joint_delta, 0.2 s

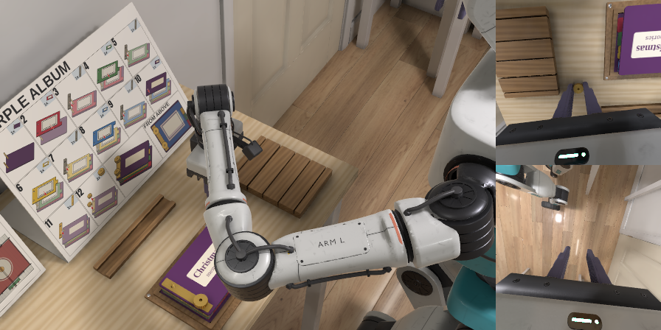R joints 126 82 -101 123 -71 108 -49, 320 -360 989, 0 0 -100, 100 5 0, 42. L joints 71 46 -69 95 78 -99 54, 490 251 833, 0 0 -100, -14 99 0, 24. Torso joints 291. Base. Camera -36 867 1915, 37 -51 -77, -80 -59 0

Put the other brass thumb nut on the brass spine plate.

L505501503502504494501489 B500500500
